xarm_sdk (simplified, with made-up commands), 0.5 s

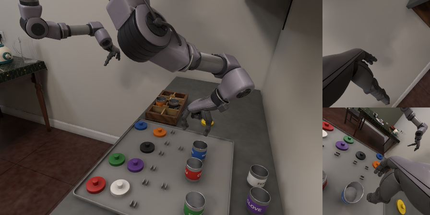R 285 -450 94, 1 1 -100, -22 97 1, 61, tips 15 9 124, 24 85 125, 5 85 125, -11 40 66, -27 38 59. L 454 349 131, 1 45 -89, -96 -25 -14, 96, tips 15 12 123, 26 -105 124, 5 -106 125, -16 -106 122, -40 -102 103. Base. Camera -246 -786 503, 64 61 -47, 71 -70 5
right.set_servo_cartesian([285.5, -450.0, 94.4, 179.7, 0.5, -167.1])
right.set_gripper_position(542)
right.move_thumb(14.6, 8.6, 124.0)
right.move_index(23.9, 84.9, 125.3)
right.move_middle(5.0, 84.7, 125.2)
right.move_ring(-11.3, 40.2, 65.7)
right.move_little(-27.1, 37.6, 59.2)
left.set_servo_cartesian([453.9, 348.9, 130.8, -171.2, 25.6, -71.2])
left.set_gripper_position(850)
left.move_thumb(15.0, 12.0, 123.1)
left.move_index(25.9, -105.4, 124.4)
left.move_middle(5.0, -106.2, 125.3)
left.move_ring(-16.1, -106.3, 121.7)
left.move_little(-39.7, -102.0, 103.2)
base.move(0.0, 0.0, 0.0)

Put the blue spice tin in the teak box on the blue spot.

right.set_servo_cartesian([259.0, -493.3, 92.9, 179.9, -0.1, -160.2])
right.move_thumb(14.7, 8.4, 124.0)
right.move_index(23.7, 85.1, 125.3)
right.move_middle(5.0, 84.9, 125.2)
right.move_ring(-11.5, 40.0, 65.6)
right.move_little(-27.1, 37.5, 59.2)
left.set_servo_cartesian([454.4, 349.2, 130.9, -171.1, 25.7, -71.2])
base.move(-0.1, -0.1, 0.0)
